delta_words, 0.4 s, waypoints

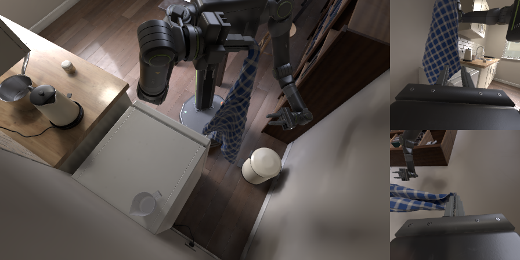R 123 345 369, 93 24 27, 21 -97 14, 2. L 394 914 459, -96 -21 -16, -17 0 99, 29. Camera 1103, 1 92 40, 100 -1 0

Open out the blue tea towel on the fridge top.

R up 1 tipnear 26 ccw 7 tipright 6 close 2 L right 0
